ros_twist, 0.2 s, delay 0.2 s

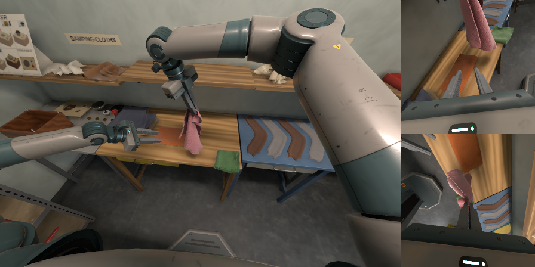R 584 80 1131, 11 -31 -94, 82 -51 26, 4. L 559 274 967, 55 -55 -63, -82 -52 -25, 39. Base. Camera 134 11 1486, 67 6 -74, 10 -100 0

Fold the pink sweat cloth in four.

right_twist: {linear: {x: 0.000, y: 0.006, z: -0.072}, angular: {x: 0.00, y: 0.00, z: 0.00}}
right_gripper: {position: 0.001}
left_twist: {linear: {x: 0.000, y: 0.000, z: 0.000}, angular: {x: 0.00, y: 0.00, z: 0.00}}
left_gripper: {position: 0.039}
cmd_vel: {linear: {x: 0.000, y: 0.000}, angular: {z: 0.00}}
